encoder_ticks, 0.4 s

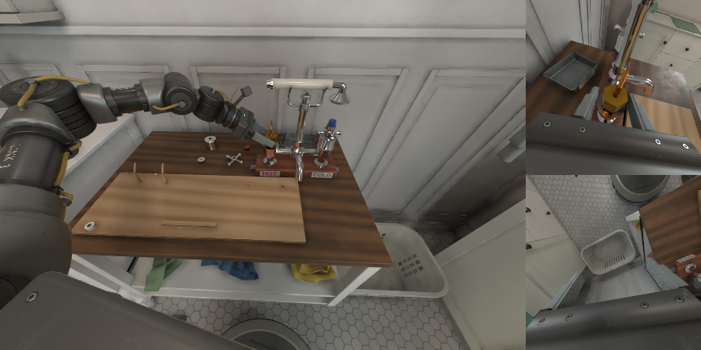R joints -27 147 43 96 -84 48 134, 472 -359 272, 0 0 -100, 0 100 0, 110. L joints 102 46 -103 96 -27 23 -95, 624 142 128, 25 -80 -54, -95 -30 0, 51. Torso joints 577. Base. Head 16 44. Camera 129 24 457, 69 20 -70, 28 -96 0
1744,3716,2542,3143,1097,2593,3573,110,3212,2569,879,3144,1737,2314,964,51,577,0,0,2048,2230,2551

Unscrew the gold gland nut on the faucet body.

1745,3716,2542,3144,1097,2594,3573,110,3254,2329,666,2714,1722,2944,600,51,577,0,0,2048,2229,2551
